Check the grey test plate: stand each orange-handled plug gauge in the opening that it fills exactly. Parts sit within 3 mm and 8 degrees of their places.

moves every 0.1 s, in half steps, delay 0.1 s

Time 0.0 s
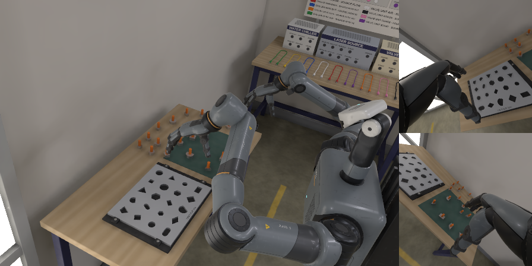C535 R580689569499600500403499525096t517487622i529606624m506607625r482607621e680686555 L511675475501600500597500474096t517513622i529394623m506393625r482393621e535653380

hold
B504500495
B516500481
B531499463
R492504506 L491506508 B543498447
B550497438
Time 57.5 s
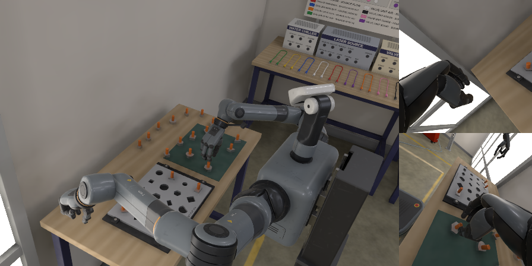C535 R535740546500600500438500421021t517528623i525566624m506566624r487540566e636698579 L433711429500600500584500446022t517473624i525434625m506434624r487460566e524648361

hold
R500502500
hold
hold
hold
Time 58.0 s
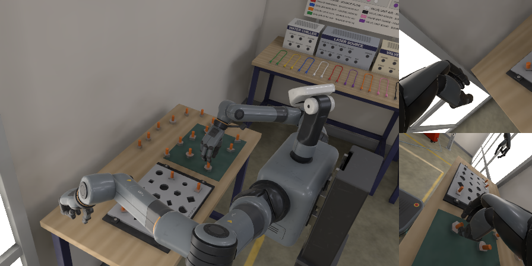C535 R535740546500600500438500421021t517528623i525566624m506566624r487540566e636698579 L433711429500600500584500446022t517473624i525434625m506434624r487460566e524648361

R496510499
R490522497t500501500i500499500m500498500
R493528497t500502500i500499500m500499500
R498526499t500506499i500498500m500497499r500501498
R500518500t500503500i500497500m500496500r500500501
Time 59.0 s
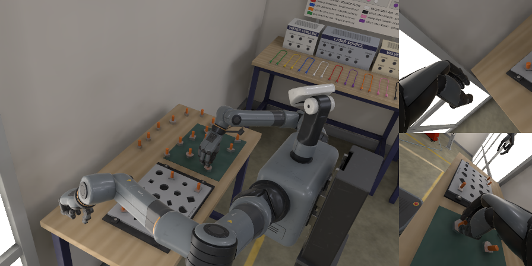C535 R534747546500600500438500421009t517533623i525559624m506558624r487540567e635701578 L433711429500600500584500446022t517473624i525434625m506434624r487460566e524648361

Rt500501500i500496500m500496500
Rt500498500i500501500m500495500
Rt500503499i500499499m500499499
Rt501508498i500498499m500499499r500500498
R502496501t501508498m500500499r500500497
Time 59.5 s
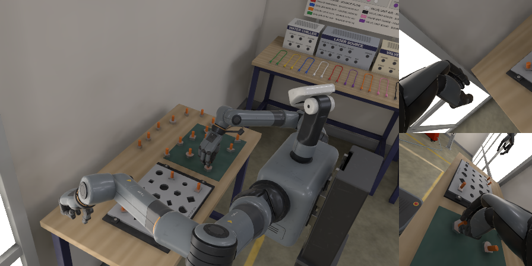C535 R534747546500600500438500421006t517535623i524557624m506556624r487540566e635701578 L433711429500600500584500446022t517473624i525434625m506434624r487460566e524648361

R501476498t500505499
R497454495500498500500i500497499m500498499r500500497
R480436481500494500500t500505499i500496499m500497498r500500497
R462428461500492500500t501506498r500500497
R441448442500490500500t501507498i500496499m500496498r500500497
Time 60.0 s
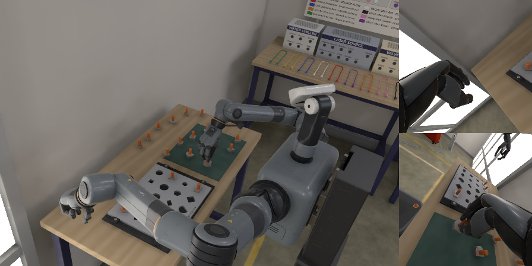C535 R530734542500600500441500419005t517535623i524557624m506556624r487540561e628699580 L434711429500600500584500446022t517473624i525434625m506434624r487460566e524648361

R427476428500488500500t501508497i500495498r500500497
R421492423500490500500
R421498423499490502500r500501498
R422500421499490502500t501508498
R422500421499490502500
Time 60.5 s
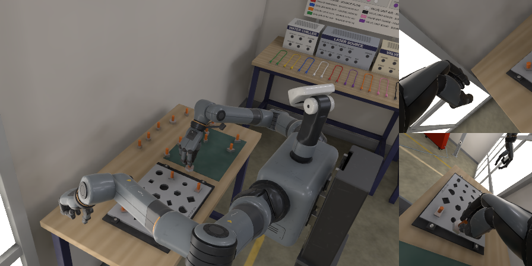C535 R509731521501600500450500413004t517535623i524557624m506555624r487541558e598705576 L433711429500600500584500446022t517473624i525434625m506434624r487460566e524648361

R422500421499490502500r500501499
R422500421500490503500
R423506424500490503500
R427516428499490502500
R448532447499492502500
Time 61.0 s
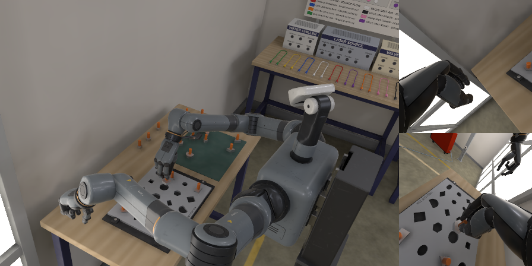C535 R488733500501600500459500409004t517536623i524557624m506555624r487542557e572704563 L433711429500600500584500446022t517473624i525434625m506434624r487460566e524648361

R470544470500494503500e476506475
R488538490
R497524500
R500514503499500502500
R502508501
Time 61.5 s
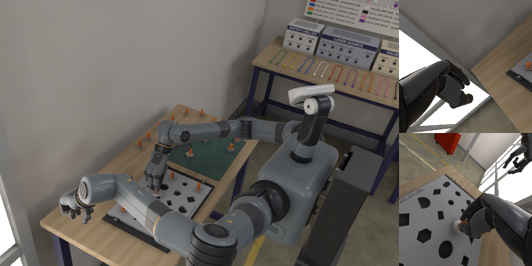C535 R484741496500600500462500408004t517536623i524557624m506555624r487542557e569706559 L434711429500600500584500446022t517473624i525434625m506434624r487460566e524648361

hold
hold
hold
R500500500
R498502499496496502500
R495506496492490501500
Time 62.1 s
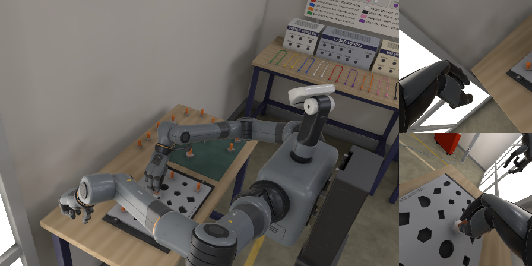C535 R484742496499600499463499407004t517536623i524557624m506555624r487542557e569707559 L433711429500600500584500446022t517473624i525434625m506434624r487460566e524648361

R495508496492488501500
R497508497
R498510499
R500512500
R502510501
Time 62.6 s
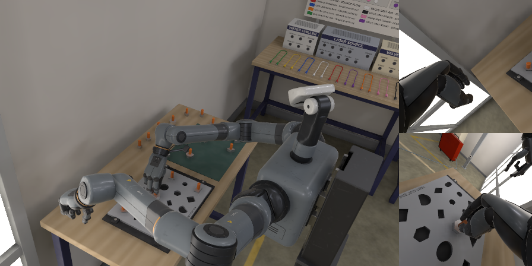C535 R483745495499600495468495405004t517536623i524557624m506555624r487542557e569708557 L433711429500600500584500446022t517473624i525434625m506434624r487460566e524648361

R502508501
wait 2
Rt500505498i500497499m500498499
R500500500t500501500i500499500m500499500
Rt500499500i500501500m500501500
R500498500t500499500i500502500m500502500
Rt500498500i500502500m500502500
R500492500t500498500i500503500m500503500
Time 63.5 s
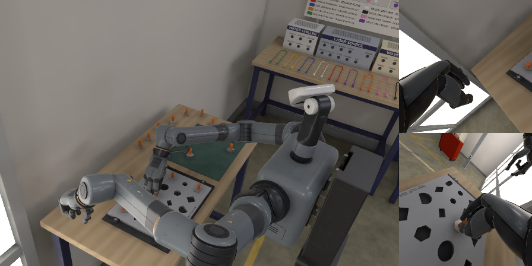C535 R483745495499600495468495405008t517533623i525559624m506557624r487542557e569708557 L433711429500600500584500446022t517473624i525434625m506434624r487460566e524648361

R500474500t500494500i501506500m500508500r500499502
R501458508500502500500t500495500r500499505
R505460545501510498500i500504500r500499505
R507472586501520498500r500499506
R508488607501524498500i500501500m500501500r500499505
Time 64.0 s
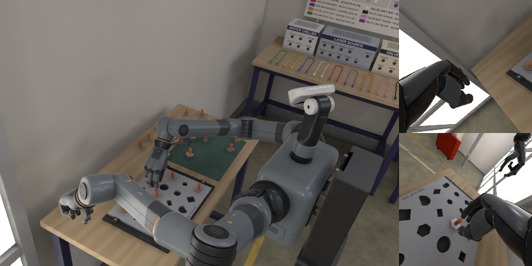C535 R484737504499600496461496408021t517528623i525565624m506565624r487541563e572705562 L433711429500600500584500446022t517473624i525434625m506434624r487460566e524648361

R509496613501524498500
R507498612501522498500r500500502
R507500609503524500500
R508500607503524500500e540484530
R508500610503524500500e538484526
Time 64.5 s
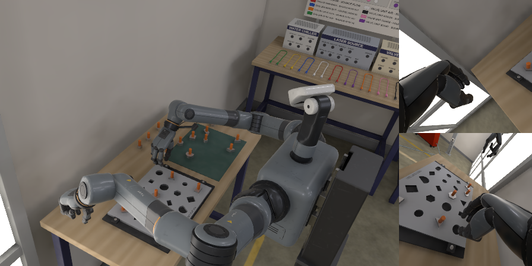C535 R486737535499600497441497419022t517528623i525566624m506566624r487540566e585703572 L433711429500600500584500446022t517473624i525434625m506434624r487460566e524648361

R510500611504524498500
R510502608504522498500
R508508589503520500500
R505512563500516500500
R502510535500508500500
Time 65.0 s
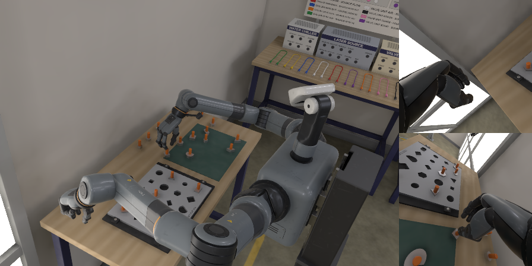C535 R487738561500600499426499433022t517528623i525566624m506566624r487540566e592702575 L433711429500600500584500446022t517473624i525434625m506434624r487460566e524648361

R500510510
R498508499
hold
hold
hold
R497512497
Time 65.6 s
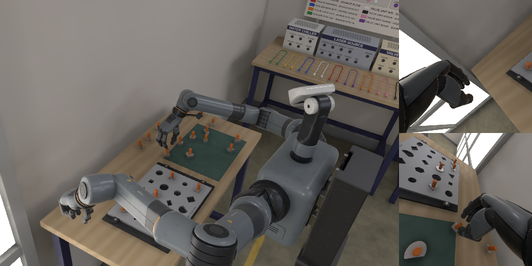C535 R487740562500600499426499433022t517528623i525566624m506566624r487540566e592702575 L433711429500600500584500446022t517473624i525434625m506434624r487460566e524648361

R493526497503500500500t500502500i500498500m500498500
R494532498t500503500i500499500m500499500
R497528500t500501500
R498520499t500504500i500496500m500496500
R500510500
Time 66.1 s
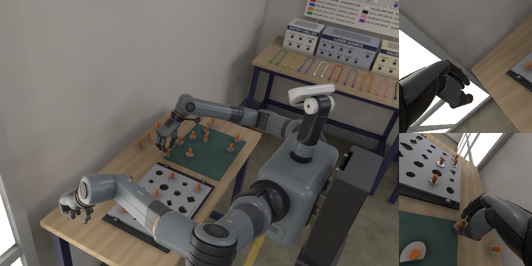C535 R486746562500600500426500433018t517530623i525565624m506565624r487540566e591704574 L433711429500600500584500446022t517473624i525434625m506434624r487460566e524648361

Ri500496500m500496500
Rt500503500i500496500m500496500
Rt500503500i500496500m500496500
Rt500503500i500496500m500496500
Rt500499500i500495500m500496500
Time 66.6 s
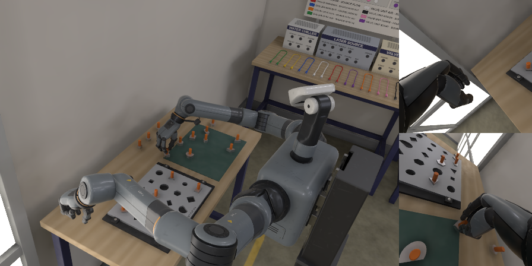C535 R486747562500600501426500433007t517534624i524558625m506557624r487540566e591705574 L433711429500600500584500446022t517473624i525434625m506434624r487460566e524648361

Ri500501500m500496500
Rt500502500i500499500m500501500
Rt501508498i500498499m500500499r500500499
R500496500i500496499r500500497
R501478498t501506498i500497499m500498499
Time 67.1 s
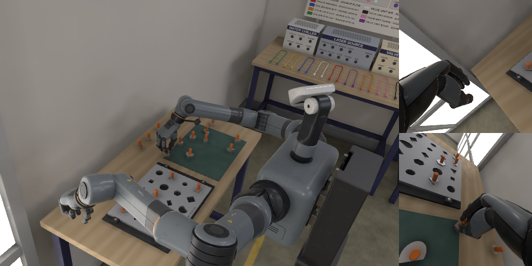C535 R486747562500600501426500433006t517535623i524557625m506557624r487540565e591704574 L433711429500600500584500446022t517473624i525434625m506434624r487460566e524648361

R499454494500502500500i500496499r500500497
R495432475500506500500t501506498i500495498m500497498r500500497
R490426448500508500500t501507498m500497499r500500497
R485446421500510500500t501508498m500497499r500500497e487484500
R481474400500510500500t501509497i500495498m500497499r500500497
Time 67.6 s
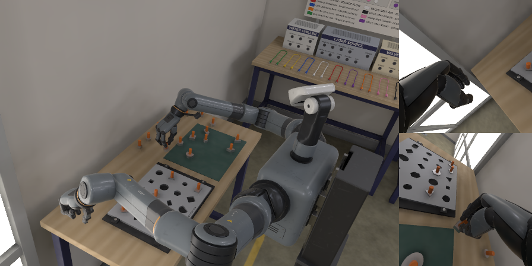C535 R485733554500600501423500437005t517535623i524557625m506556624r487540561e589700575 L434711429500600500584500446022t517473624i525434625m506434624r487460566e524648361

R480492391500510500500
R480500391499510502500m500496498r500501498
R480500391499510502500i500494498
R480500391500512500500
R480500391500512500500t501509498r500501499
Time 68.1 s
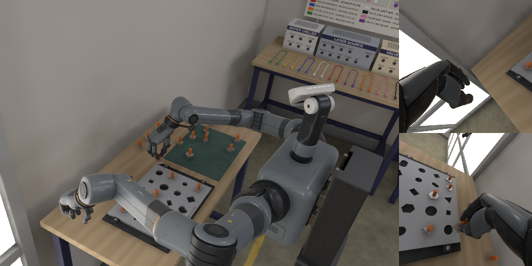C535 R479731521500600500416500446004t517536623i524557624m506556624r487541558e579703569 L433711429500600500584500446022t517473624i525434625m506434624r487460566e524648361

R482500390499510502500
R482498390500510503500
R482500392500510503500
R480500391499510502500
R480500391500510500500
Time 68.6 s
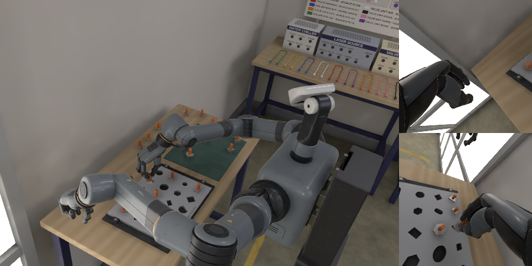C535 R474731494500600500412500453004t517536623i524557624m506556624r487542557e565705556 L433711429500600500584500446022t517473624i525434625m506434624r487460566e524648361

R480506391500510500500
R482514398499510502500
R488532423500510503500e474506450
R494546454500508503500
R497540482
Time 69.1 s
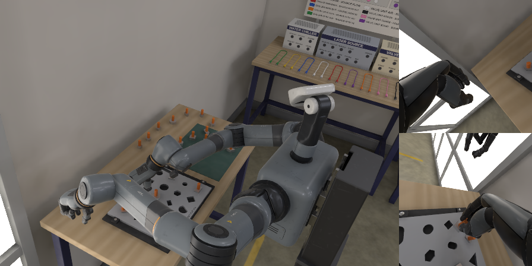C535 R470736469500600500408500462004t517536623i524557624m506556624r487542557e556706541 L433711429500600500584500446022t517473624i525434625m506434624r487460566e524648361

R500526497
R502512501
R501506498
R500504500
hold
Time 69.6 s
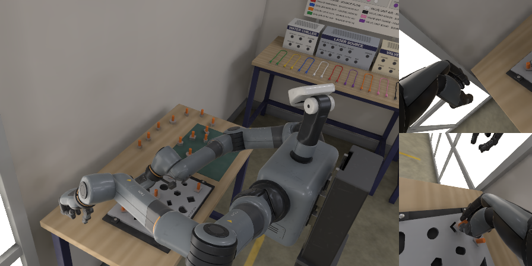C535 R470741467499600500407499463004t517536623i524557624m506556624r487542557e557708540 L433711429500600500584500446022t517473624i525434625m506434624r487460566e524648361

hold
hold
R503500500
R503504497499500502500
R504510495497500503500
R504510498
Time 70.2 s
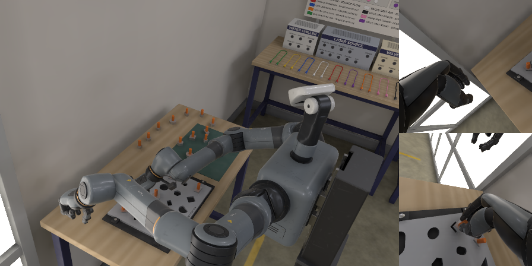C535 R470742467499600499407498463004t517536623i524557624m506556624r487542557e557709540 L433711429500600500584500446022t517473624i525434625m506434624r487460566e524648361

R503510500
R500510500
R500512500
R500510500
R500506500
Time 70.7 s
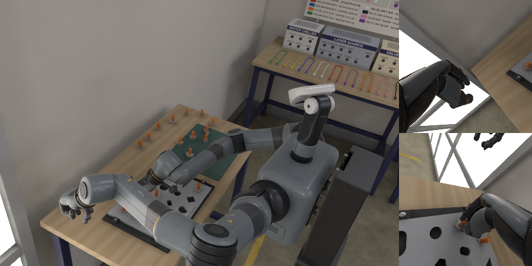C535 R470745467498600498407498463004t517536623i524557624m506556624r487542557e558710540 L433711429500600500584500446022t517473624i525434625m506434624r487460566e524648361

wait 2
Rt501505498i500496499m500498499r500501500
R500500500t500501500i500499500m500499500r500501500
Rt500499500i500501500m500501500r500499500
R500498500t500499500i500502500m500502500r500499500
R500496500t500498500i500502500m500503500
R500492500t500498500i500503500m500503500
R500476500t500494500i501507500m500507500r500499503
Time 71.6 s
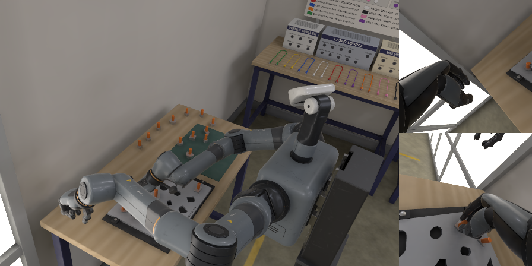C535 R470744466498600498407498463011t516532624i525560625m506559624r487542557e558710540 L433711429500600500584500446022t517473624i525434625m506434624r487460566e524648361

R499462507500502500500m500507500r500499505
R495462537r500499505
R491470575500502500500m500502501r500499506
R486482597500502500500r500500505
R484494603
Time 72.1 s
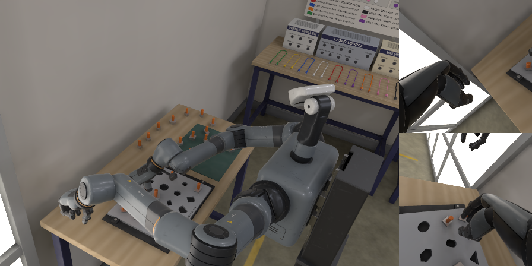C535 R468737483498600499407497464022t516528623i525566625m506566625r487540565e560707547 L433711429500600500584500446022t517473624i525434625m506434624r487460566e524648361

R485500604501502498500e523486545
R486500602r500500501
R484498603500502500500
R484500603498504499500
R485500604
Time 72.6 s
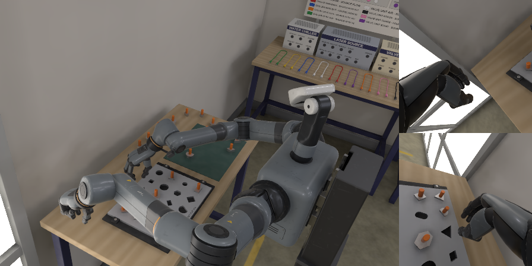C535 R463737511499600498406498467022t516528623i525566625m506566625r487540567e567704558 L433711429500600500584500446022t517473624i525434625m506434624r487460566e524648361

R486498602501502498500
R485498601
R485498601500502500500
R486500602500504500500
R485500604
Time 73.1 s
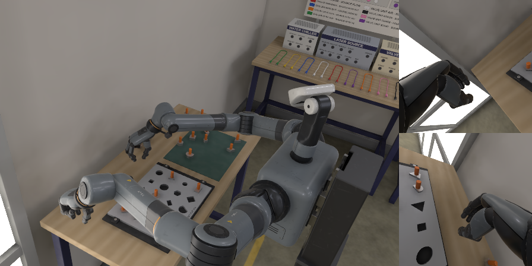C535 R459737537499600499405499468022t516528623i525566625m506566625r487540567e570700562 L433711429500600500584500446022t517473624i525434625m506434624r487460566e524648361

R484498603501502498500
R485498601
R486500600500502500500
R486502597502504501500
R487508580
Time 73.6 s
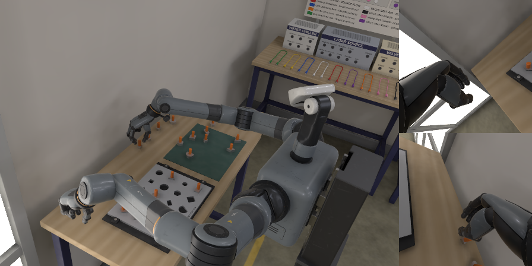C535 R454737565500600499405499470022t516528623i525566625m506566625r487540567e565694561 L433711429500600500584500446022t517473624i525434625m506434624r487460566e524648361

R492512558
R496510530
R498508509
R500506500
hold
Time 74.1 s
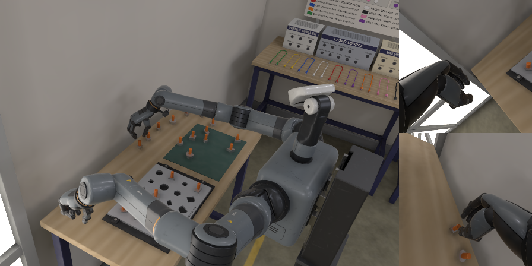C535 R453740573499600500404499471022t516528623i525566625m506566625r487540567e561692557 L433711429500600500584500446022t517473624i525434625m506434624r487460566e524648361

hold
hold
R503514500
R503528500500500497500t500502500i500498500m500498500
R500532500t501504499m500498499
R499528502t500502500i500498500m500497500
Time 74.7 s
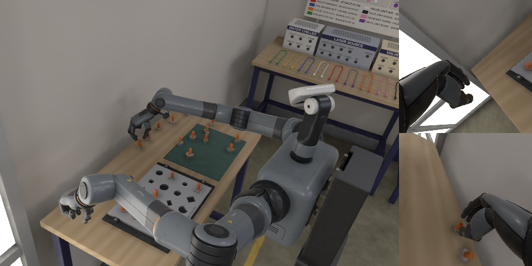C535 R453744573500600500404500471019t517529623i525565625m506564625r487540567e560693556 L434711429500600500584500446022t517473624i525434625m506434624r487460566e524648361

R500522500t500504500i499495500m500495500
R502512501i499495500
Rt500504500i499494500m500495500
Rt500504500i499494500m500495500
Ri499494500m500495500
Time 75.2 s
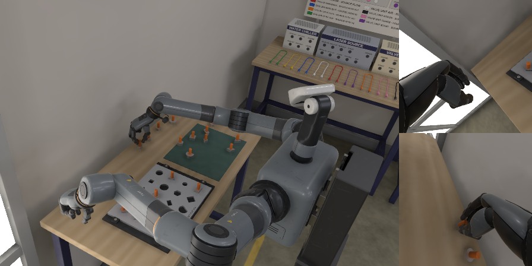C535 R453748573500600500404500471009t517534623i525559625m506558625r487540567e560694555 L434711429500600500584500446022t517473624i525434625m506434624r487460566e524648361

Rt500499500i500499499m500494499
Rt501503499i500497499m500499499
Rt501508497i500496498m500498498r500500498
Rt501509498m500499499r500500497
Rm500498499
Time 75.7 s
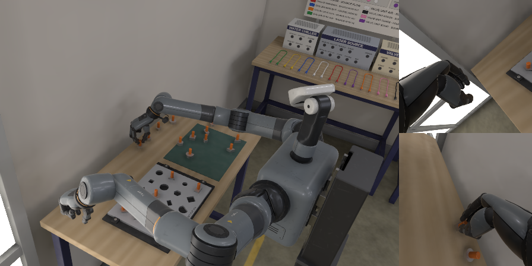C535 R453748573500600500404500471005t517534623i524556625m506556624r487540565e560694555 L433711429500600500584500446022t517473624i525434625m506434624r487460566e524648361

R500496500m500497499r500500497
R500480500r500500497
R501460496i500495499r500500497
R505438484500502500500t500508497r500500497e526486531
R512426469500504500500
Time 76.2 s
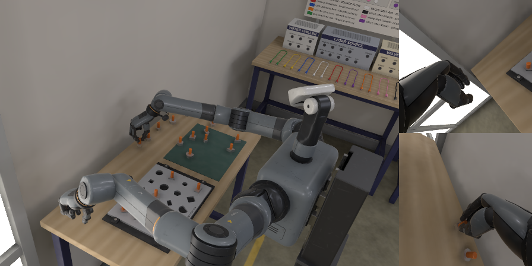C535 R453742572500600500404500471005t517535623i524556625m506556625r487540561e562692558 L433711429500600500584500446022t517473624i525434625m506434624r487460566e524648361

R523440444500504500500m500496498r500501497
R530466422500506500500t501509498i500494498
R535488410500506500500
R536496408499504502500r500501499
R536500408500504500500t502510497
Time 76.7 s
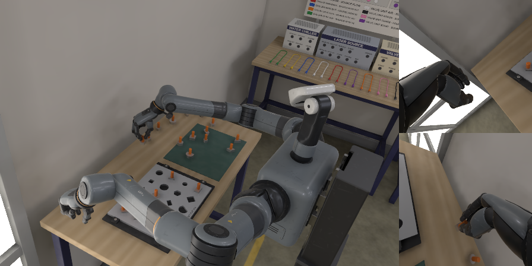C535 R462731551499600500403500476004t516535623i524556625m506556625r487542557e574697567 L433711429500600500584500446022t517473624i525434625m506434624r487460566e524648361

R536502408498504499500
R536502405498504499500
R534502407500504500500e510514500
R534508407500504500500
R534518414500504500500
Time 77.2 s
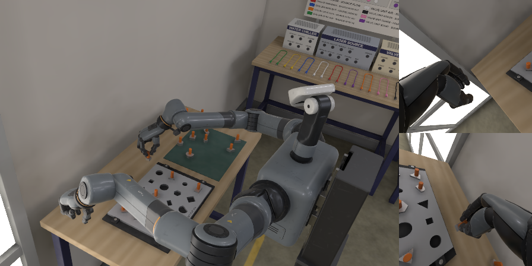C535 R471731528499600500402499480004t517536623i524556625m506556625r487542557e577702568 L433711429500600500584500446022t517473624i525434625m506434624r487460566e524648361

R524534439500504500500
R512542466
R505536484498500499500
R503526497
R502514501
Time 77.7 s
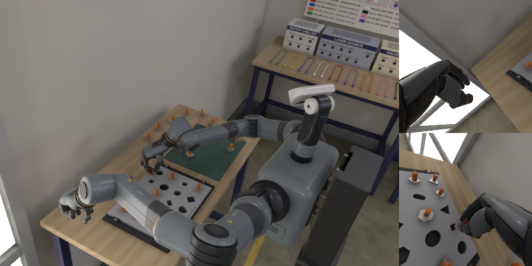C535 R476740516500600500402500482004t517536623i524556625m506556625r487542557e578707565 L433711429500600500584500446022t517473624i525434625m506434624r487460566e524648361

R500506500
R500502500
hold
hold
hold
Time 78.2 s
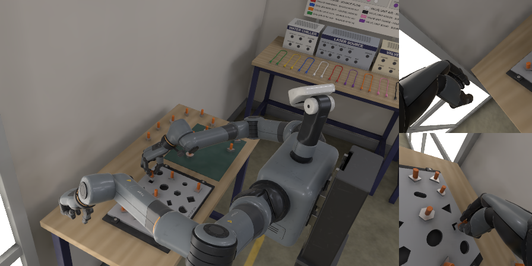C535 R476741516500600500402500482004t517536623i524556625m506556625r487542557e578708565 L433711429500600500584500446022t517473624i525434625m506434624r487460566e524648361

R501502498499498502500
R500506497493494505500
R498508496491492508500
R500508497
R501510498
R501512498
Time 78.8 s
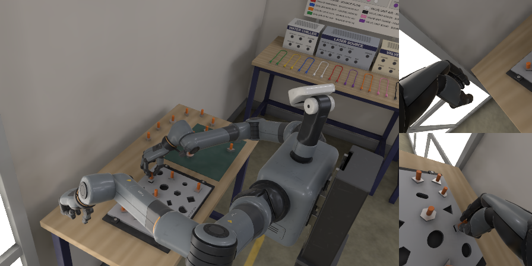C535 R476743515496600495403495478004t517536623i524556625m506556625r487542557e581710566 L433711429500600500584500446022t517473624i525434625m506434624r487460566e524648361

R501512498
R500510500
hold
R500502500
hold
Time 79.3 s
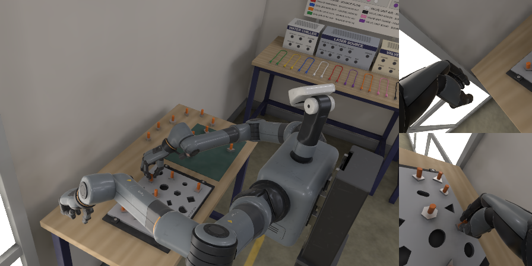C535 R476745515496600495403495478006t517535624i524557626m506557625r487542557e581711565 L434711429500600500584500446022t517473624i525434625m506434624r487460566e524648361

hold
Rt500505499i500497499m500498499
R500500500t501500500i500500501m500500501
R500498500t500499500i500501500m500501500
R500498500t500498500i500501500m500502500
R500496500i500503499m500502499
R500492500t500498500m500503500
R500476500t500493500i501509499m500508500r500499504
R503462505r500498506
